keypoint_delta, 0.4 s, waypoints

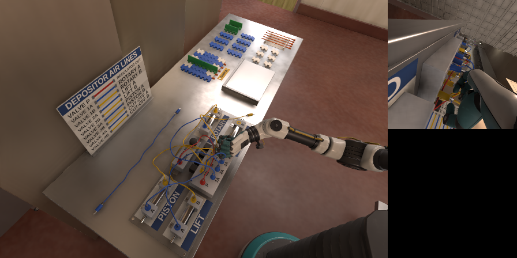R 142 765 472, -90 31 30, -32 -3 -95, 13, tips 17 28 106, 17 67 107, 6 43 71, -10 40 61, -22 40 55. Base. Camera 1688, 6 81 58, 100 -7 0

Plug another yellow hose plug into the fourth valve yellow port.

R503409491525535515516536509t500500500i499501501m500500503r500500503l501499505 B500500500
